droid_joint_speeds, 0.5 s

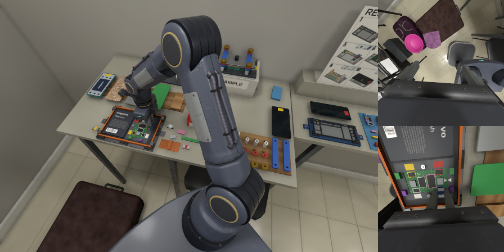R joints -13 44 -13 94 -16 45 -25, 505 -182 28, 0 0 -100, 64 -77 0, 15. L joints 24 -13 5 87 -18 98 -23, 275 406 365, 0 0 -100, 0 -100 0, 110. Torso joints 532. Base. Head -36 56. Camera 28 -41 675, 46 -33 -82, -59 -81 0

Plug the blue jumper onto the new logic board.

[0.01, 0.03, 0.00, -0.01, 0.00, -0.02, 0.00, 1.00, 0.00, 0.00, 0.00, -0.01, 0.00, 0.00, 0.00, 0.00, -0.001, 0.000, 0.000, 0.000, 0.00, 0.00]
